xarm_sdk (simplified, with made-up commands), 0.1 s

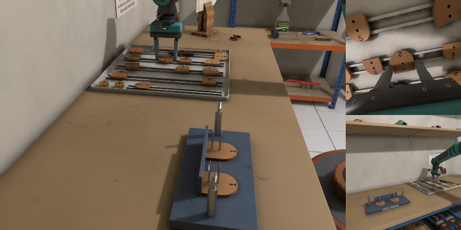R 824 -177 826, 0 0 -100, 100 5 0, 59. Camera 589 957 1213, 16 -86 -48, -98 -18 1
arm.set_servo_cartesian([824.4, -176.9, 826.1, 179.9, -0.3, 93.0])
arm.set_gripper_position(455)

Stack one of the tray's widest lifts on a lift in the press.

arm.set_servo_cartesian([824.4, -176.9, 826.1, 179.9, -0.2, 93.0])
arm.set_gripper_position(394)
